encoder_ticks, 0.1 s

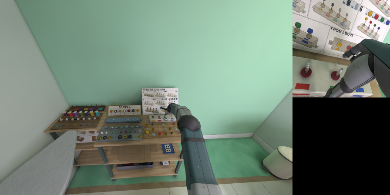R joints -1 60 59 22 23, 826 41 67, 6 24 -97, 95 -30 -1, 72, tips 15 -13 123, 16 105 124, 6 43 74. Torso joints 610. Camera 30 180 764, 85 7 -52, 8 -100 0
2036,2734,2723,2294,2311,72,15,-13,123,16,105,124,6,43,74,610

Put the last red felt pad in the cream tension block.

2036,2730,2721,2302,2293,69,15,-9,124,15,101,125,6,44,74,610
